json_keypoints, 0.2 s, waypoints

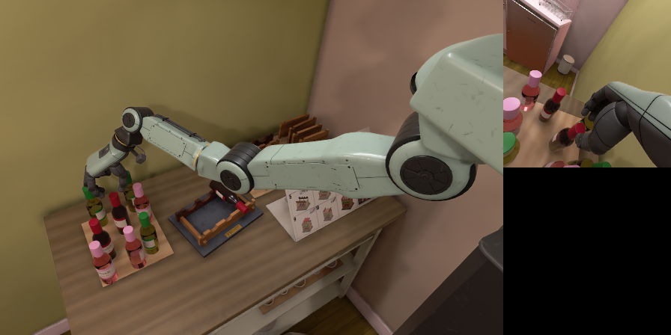R 648 493 221, 0 0 -100, 12 99 0, 38, tips 20 28 149, 31 85 150, 8 85 150, -13 49 80. Base. Camera -141 429 1012, 63 -34 -70, -42 -91 6
{"arm": {"points": [648.3, 493.2, 341.3, 644.9, 464.6, 221.3, 651.8, 522.3, 221.4], "thumb": [19.7, 27.8, 148.5], "index": [30.8, 85.2, 150.0], "middle": [8.3, 84.8, 149.5], "ring": [-13.3, 48.5, 80.3]}, "base": [0.0, 0.0, 0.000]}

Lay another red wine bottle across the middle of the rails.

{"arm": {"points": [649.1, 492.6, 323.3, 645.9, 463.8, 203.2, 652.8, 521.8, 203.3], "thumb": [19.8, 27.4, 148.6], "index": [30.4, 85.0, 150.0], "middle": [7.9, 84.8, 149.7], "ring": [-13.3, 48.0, 80.1]}}
